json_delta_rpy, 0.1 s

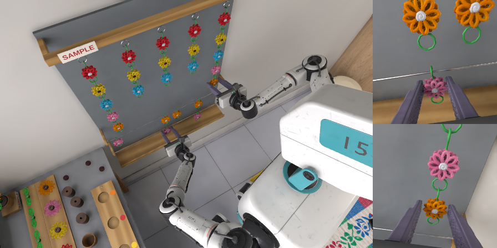R 579 -241 260, 90 -23 -38, -25 -97 0, 52. L 652 19 8, 90 -23 -38, -25 -97 0, 45. Base. Camera 144 354 1190, 34 -33 -88, -69 -73 0

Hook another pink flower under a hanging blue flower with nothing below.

{"right": {"position": {"x": -9.1, "y": 2.9, "z": -3.0}}, "left": {"position": {"x": -4.6, "y": 1.0, "z": 2.2}, "grip": 0.34}}
